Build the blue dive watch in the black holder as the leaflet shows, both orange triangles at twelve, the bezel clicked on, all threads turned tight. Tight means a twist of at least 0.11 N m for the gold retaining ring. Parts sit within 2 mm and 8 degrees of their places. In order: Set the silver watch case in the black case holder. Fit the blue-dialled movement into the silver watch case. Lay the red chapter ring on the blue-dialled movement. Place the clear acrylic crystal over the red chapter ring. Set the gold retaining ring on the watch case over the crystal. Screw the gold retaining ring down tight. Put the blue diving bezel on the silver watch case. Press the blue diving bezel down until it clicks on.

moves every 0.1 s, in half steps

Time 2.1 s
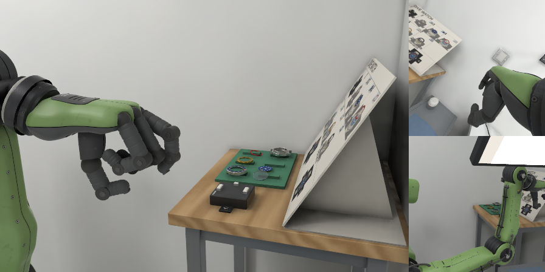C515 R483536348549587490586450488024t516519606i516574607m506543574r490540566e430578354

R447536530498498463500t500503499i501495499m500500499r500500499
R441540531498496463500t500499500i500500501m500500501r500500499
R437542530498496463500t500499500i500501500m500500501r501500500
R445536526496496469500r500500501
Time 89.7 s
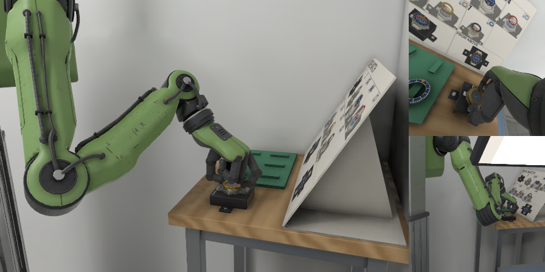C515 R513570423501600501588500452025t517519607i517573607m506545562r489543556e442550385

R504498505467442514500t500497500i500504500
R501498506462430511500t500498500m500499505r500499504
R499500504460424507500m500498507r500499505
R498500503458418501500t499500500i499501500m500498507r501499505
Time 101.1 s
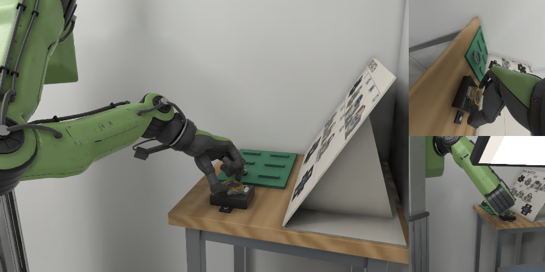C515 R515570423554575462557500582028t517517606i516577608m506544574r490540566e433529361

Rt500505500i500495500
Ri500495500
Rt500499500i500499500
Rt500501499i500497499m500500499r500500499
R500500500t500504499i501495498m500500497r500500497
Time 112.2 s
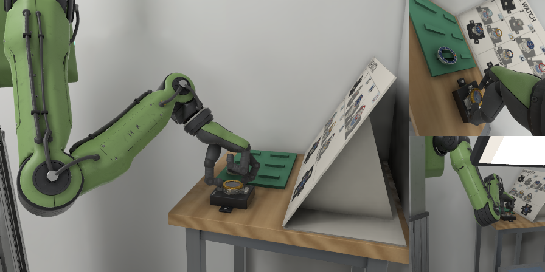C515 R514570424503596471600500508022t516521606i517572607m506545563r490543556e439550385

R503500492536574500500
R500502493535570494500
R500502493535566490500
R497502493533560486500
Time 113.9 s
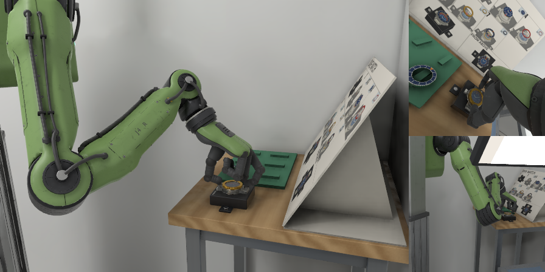C515 R514570423497599488596500473028t517517607i516576607m506544566r490542558e443550386

R499500504461424505500m500500506r500499505
R499500504458418501500m500500506r500499505
R497502505457416496500m500499505r500499504
R497500505460416488500r500499503
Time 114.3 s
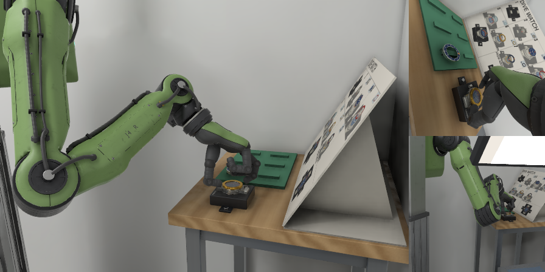C515 R514570423513591461595500531028t517517607i516577607m506544573r490541565e439549383

R495502504463418483500
R493502503469426482500
R494502501476436482500r500500501
R497504501484448485500
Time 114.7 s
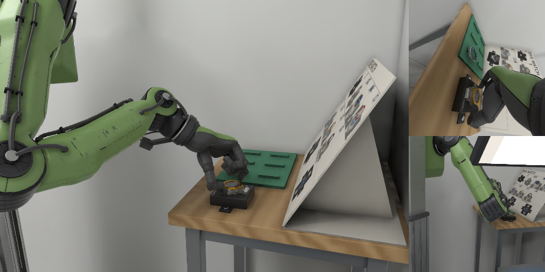C515 R514570423546578457568500574028t517517607i516577607m506543574r490540566e432539369

R497506501492460490500
R497504501496478495500
R499500502
hold
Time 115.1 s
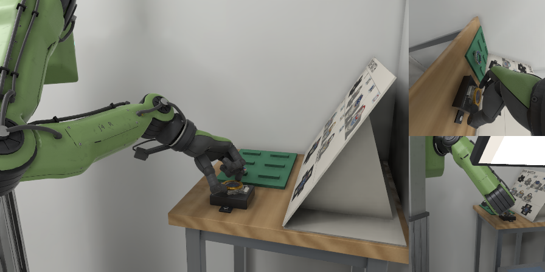C515 R515570423554575462557500582028t517517607i516577607m506543574r490540566e433529361

hold
Rt500505500i500496501
Rt500506500
Ri500495500
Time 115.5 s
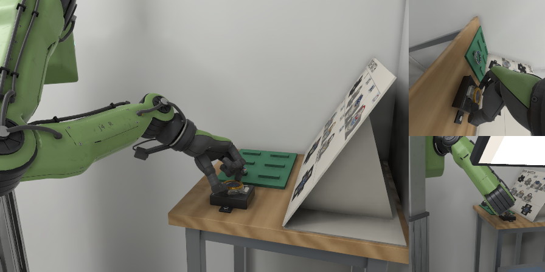C515 R515570423554575462557500582023t516521607i516574608m506543574r490540566e433530362

R500500500t500498499i500499499
Rt500501499i501497498r500500499
Rt500504499i501495498m500500497r500500497
Rt500506499i501494498
R500500500503512502500t500505499m500500497r500500497
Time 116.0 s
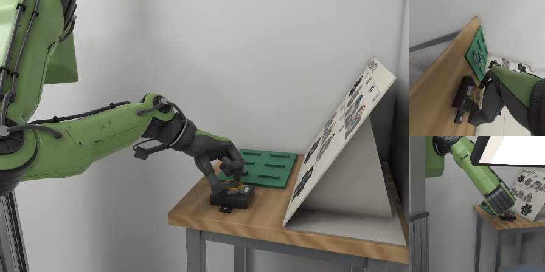C515 R515570423554575462557500582023t516520606i517573607m506543571r490540564e433529362

R503500499506524506500t501506498i501492498m500500497r500500497
R502500501508534510500m500500497
R502500501511538512500m500500497r500501497
R503500499517544514500t501506499m500500497
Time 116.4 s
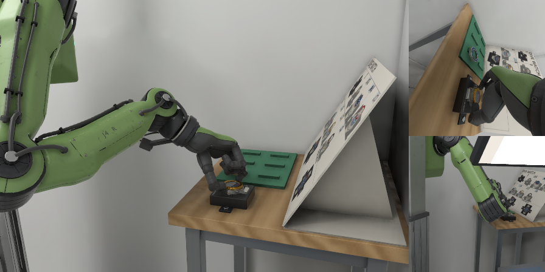C515 R514570423541580456573500568022t516521606i517572607m507544568r490541560e432540371

R504500498521552516500m500500497r500501497
R505500496525560516500
R505500496529564514500m500501498r500501498
R504500493534570510500
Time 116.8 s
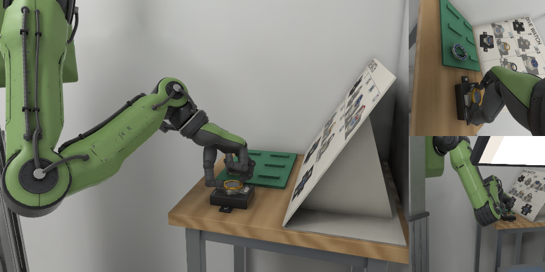C515 R514570423514591461594500533022t516521606i517572607m507544565r490542557e437548382

R504500493536574507500
R503500492537574503500
R502502494535572497500
R500502493536570493500
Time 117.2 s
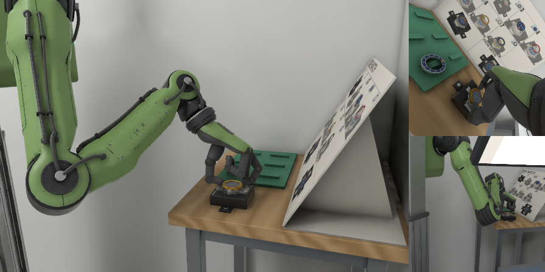C515 R514570424497599483598500482022t516521606i517572607m507545564r490542557e442550387

R499502494534564489500
R497502493532556485500
R497504493530546484500
R498504496519528489500
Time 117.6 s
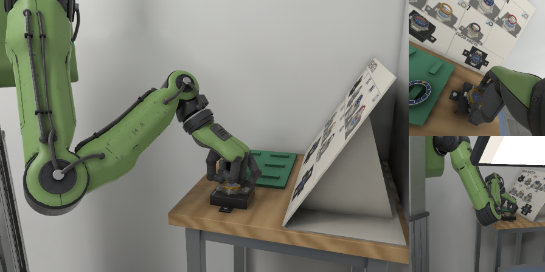C515 R513571424505600507583500445022t517521606i517572607m507545564r490542557e441549385

hold
R499502497501502498500
hold
hold
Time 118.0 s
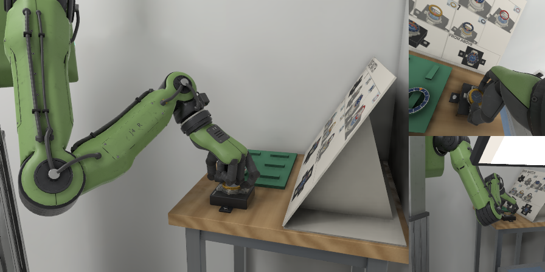C515 R513570424508599510580500440022t517521606i517572607m507545564r490542557e441549384

R499502497499498502500t500504499i501495499m500500499r500501499
R501502498496496502500t500501500i500498500r500500499
R501502498488484507500t500499500i500501500m500500501r500499500
R503500499481470511500t499498500i499502500m500500501r500499501
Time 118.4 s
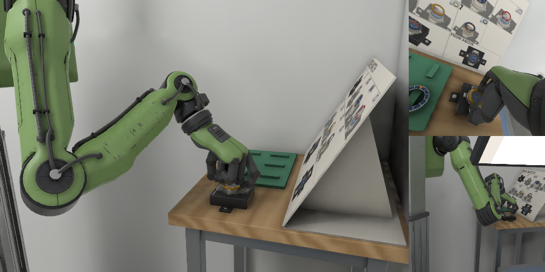C515 R513571424505600507583500444022t518521607i517572607m507545563r490542556e441549384

R503500502471456515500t498496500i500504500r500500501
R502498504467444514500t499496500
R501498506462432511500t500498500i500503500m500499504r500499503
R499500504461422505500m500500506r500499505
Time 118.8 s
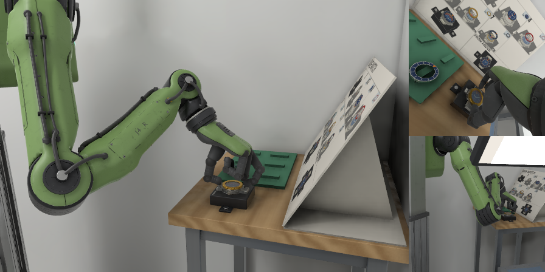C515 R514570423497599484598500480028t516517607i517576607m507544565r490542558e442550386

R499500504458418501500m500500506r500499505
R498500503457416496500m500500506r500499505
R497500505460416488500r500499504
R495502504463418483500
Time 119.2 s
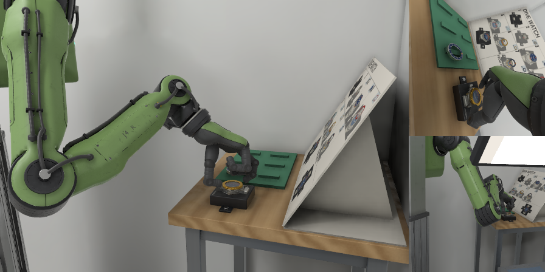C515 R514570423518589459592499538028t517517607i516577607m506544573r490540564e437547380

R493504503469426482500
R494502501476436482500m500500501r500500501
R497504501484448485500
R497504501492460490500
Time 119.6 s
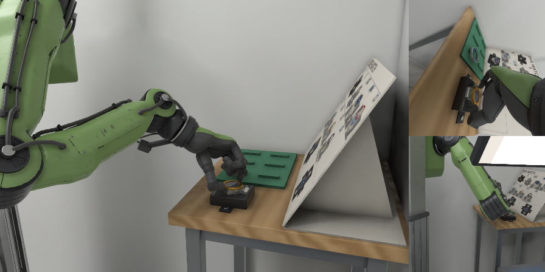C515 R515570423549577458565500576028t517517607i516577607m506544574r490540566e432535366

R499504502496478495500
hold
hold
R500500500502500501500
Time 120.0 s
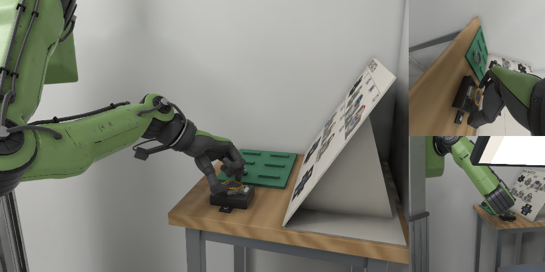C515 R515570423554575462557500582028t517517607i516577607m506544574r490540566e433530362

hold
R498500499500500500500
hold
hold
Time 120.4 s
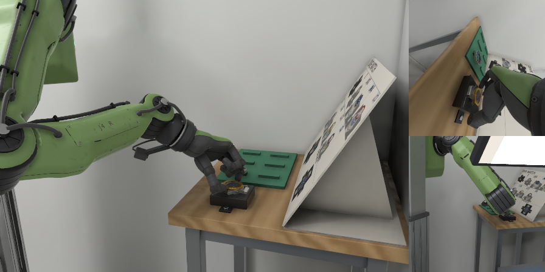C515 R514570423554575463557500582028t517517607i516577607m506544574r490540566e433529361

Rt500504500i500496500
Rt500505500i500495500
Rt500505500i500495500
Rt500502500i500500501
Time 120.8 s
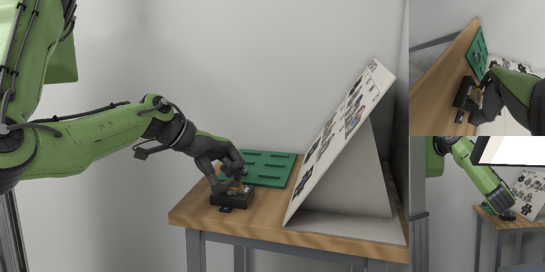C515 R514570423554575463557500582024t516520607i516573608m506544574r490540566e433529361

Rt500501499i500498499m500500499
Rt500503498i501495498m500500497r500500497
R502500501500502500500t500505498i501493497
R503500499503512502500i501494498m500500497r500500497
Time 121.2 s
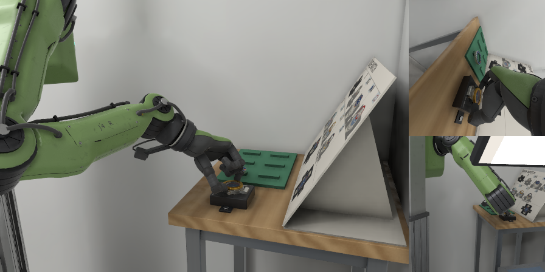C515 R515570423554575462557500582024t516520607i516573607m506544572r490540564e433529361

R503500499506524506500t500507498i501492498m500500497r500500497
R500498500508534510500m500500497
R503500499511540512500t501506499m500500497r500500497
R503500499515546514500t501504499i501494499m500500497r500501497
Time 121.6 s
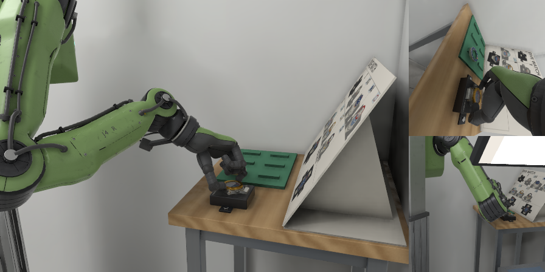C515 R514570423541580457573499568022t516521606i517572607m507544568r490540560e432540371

R504500498519550515500i500495499m500500497
R505500496526558515500i501494499m500500497r500501498
R505500496530564513500t501505499i501494498m500500497r500501498
R504500493534570510500i501493498m500501498
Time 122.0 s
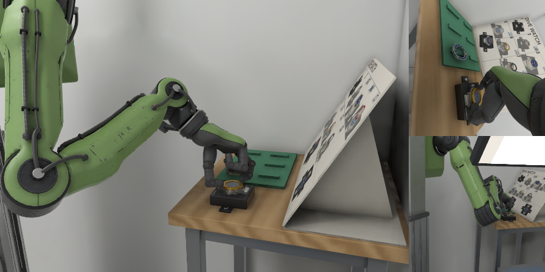C515 R514570423515591461594499533022t516521606i517572607m507544564r490542557e437548382

R504500493536574507500r500501499
R503500492537574503500m500501499r500501499
R502502494535572497500
R500502493535568494500
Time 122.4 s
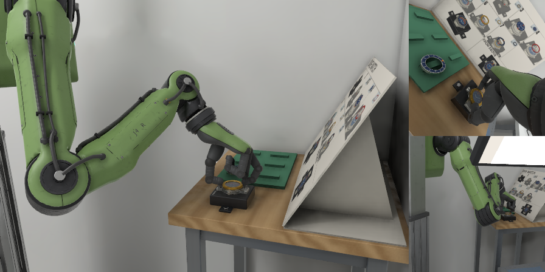C515 R514570424498599484598499482022t516521606i517572607m507545563r490543556e442550386

R499502494534564489500
R497502493532556485500
R497502493530546484500
R498502496519528489500
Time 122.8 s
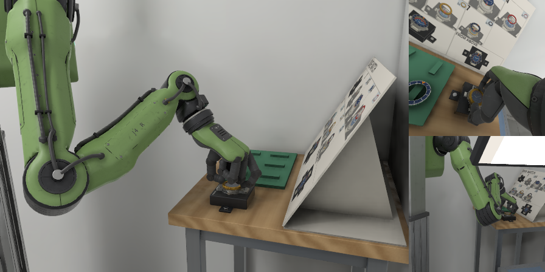C515 R513571424505600507583500444022t517521607i517572607m507545563r490543556e441549385

hold
R499502497
hold
Rt500504499i501495499
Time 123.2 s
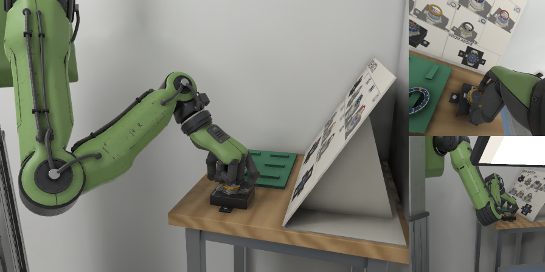C515 R513571424507599510580500440022t517521607i517572607m507545563r490543556e441549384

R499502497499498502500t500502500i500498500
R501502498496496502500t500499500i500501500
R500500500488484507500t499498500i499502500
R502500501481470511500t498496500i499504500
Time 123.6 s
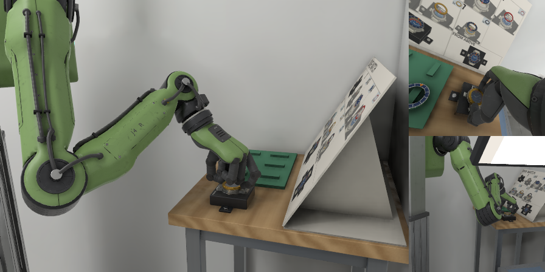C515 R513571423503600505585500447025t517519607i517573607m507545563r490543556e441549385

R503498502472456513500t499497500i499504500
R502498504467444514500t500498500m500499503r500499503
R502498504462432511500m500498507r500498506
R499500504460424507500i500501500m500498507r500497507
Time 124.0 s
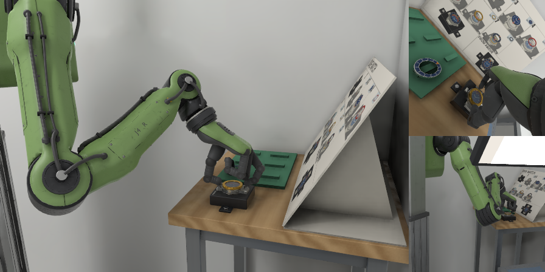C515 R514570423498598480599499487028t516517607i516576607m507543568r490541560e442550386

R499500504458418501500m500500506r500499506
R497502505458414494500m500500505
R497502505460416488500r500500502
R495502504463420483500
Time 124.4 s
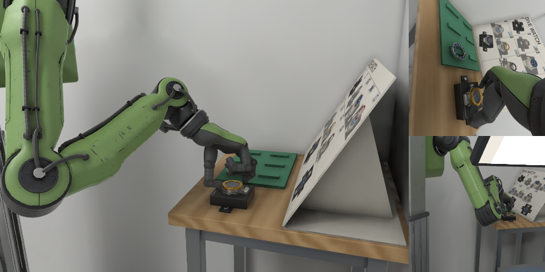C515 R514570423522588457589499545028t516517607i516577607m507543574r490540565e436547380

R493502503469428482500r500500501
R494502501474434481500
R497502501484448485500
R497504501492460490500
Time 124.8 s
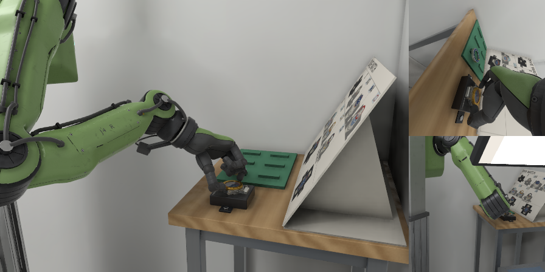C515 R515570423551576460562500578028t516517607i516577607m507543574r490540566e432535366

R499504502498478496500
hold
R500500500500500500500
hold
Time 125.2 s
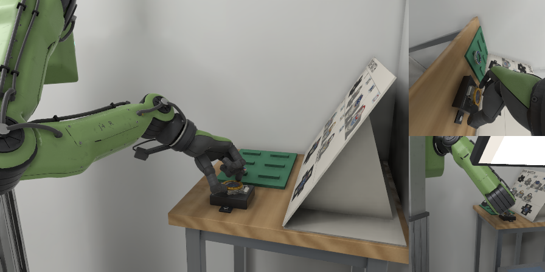C515 R515570423554575462557500582028t516517607i516577607m507543574r490540566e433529361

Rt500505499i500496500
Rt500506499i500495500
Rt500505500i500495500
Rt500499500i500499500
Rt500501500i500497499r500500499
Rt500504499i501495498m500500497r500500497
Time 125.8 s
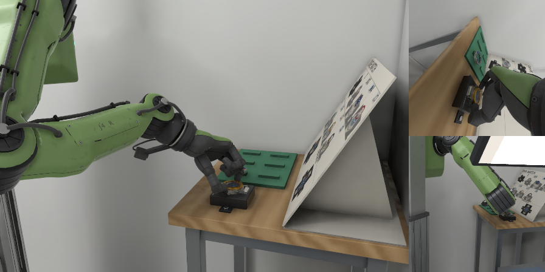C515 R515570423554575462557500582023t516520607i516573608m507543574r490540566e434529361

R500500500500502500500t500505499i501494498
R500500500503512502500m500500497r500500497
R502500501506524506500t501507498i501493498m500500497r500500497
R502500501508534510500m500500497
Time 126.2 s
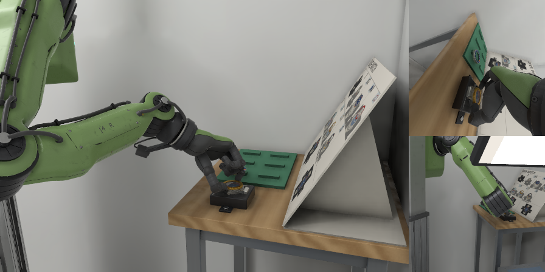C515 R514570423550577460563500577023t516520607i517573607m507543570r490540562e432533365

R503500499511538512500m500500497r500501497
R504500498516544513500
R504500498519552515500m500500497r500501497
R505500496525560516500
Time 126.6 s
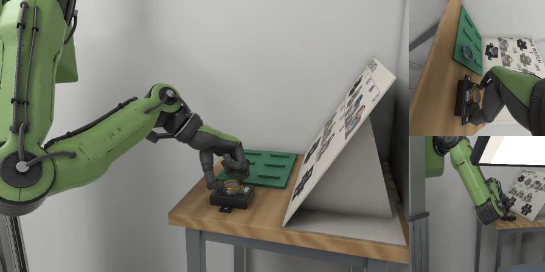C515 R514570423529585456584499554021t516521606i517572607m507543566r490541558e434545377

R505500496529566514500
R504500493534570510500m500501498r500501499
R504500493536574507500
R503500492537574503500
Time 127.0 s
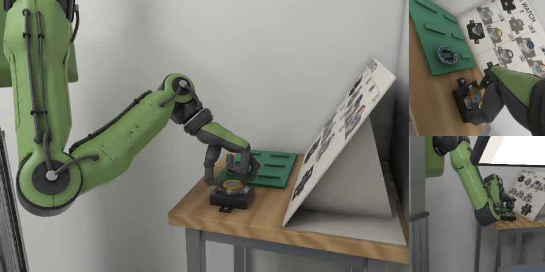C515 R514570423503596471600500508022t517521606i517572607m507544564r490542556e440550385

R502502494535572497500
R500502493536568493500
R499502494534564489500
R497502493532556485500
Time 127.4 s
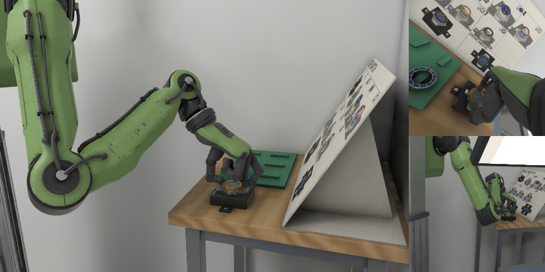C515 R513571424499600496591500460022t517521606i517572607m507544563r490543556e442550386

R497502493530546484500
R498502496518528488500
hold
hold
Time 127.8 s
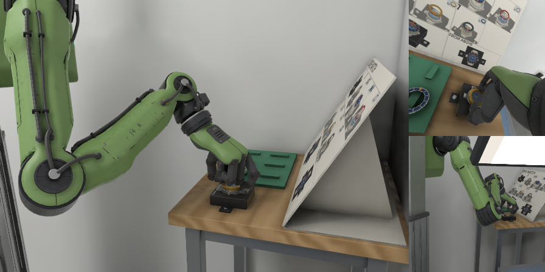C515 R514571424507599510580500440022t518521606i517572607m507544563r490543556e441549384

hold
R499502497499498502500t499503499i500497499
R499502497496496502500t499500500i500499500
R501500498488484507500t500498500i500502500
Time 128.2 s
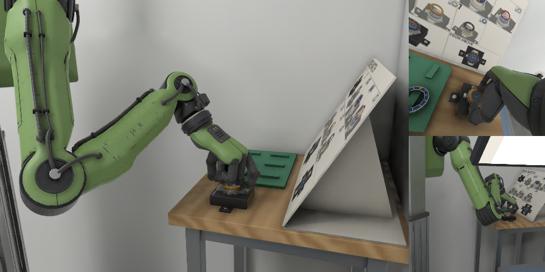C515 R513571424506599508581500442022t518521606i517572607m507544563r490543556e441549384

R502498501481470511500t499497500i500503500
R503498502472456513500t499496500i499504500
R502498504467444514500m500499504r500499504
R501500506462432511500m500500506r500499505
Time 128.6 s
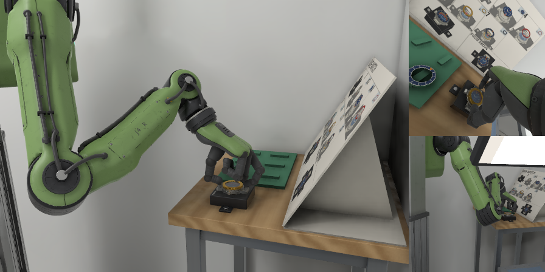C515 R514570423497599488596500473028t517517607i516576607m507543566r490542559e443550386

R501500506460424507500i500501500m500500506r500499505
R499500504458418501500t499500500m500500506r500499505
R497500505458416494500m500500505r500499504
R495502504460416488500r500499503
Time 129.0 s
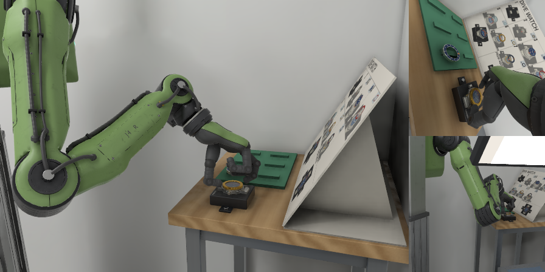C515 R514570423513591461595499531028t516517607i516577607m507544573r490540565e439549383

R495502504462418482500
R493502503467426481500
R494502501476436482500
R497504501485448486500
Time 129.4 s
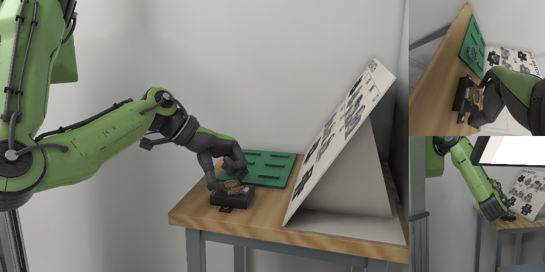C515 R514570423546578457568500574028t516517607i516577607m507544574r490540566e432538369

R497504501492460490500
R499502502496478495500
hold
hold
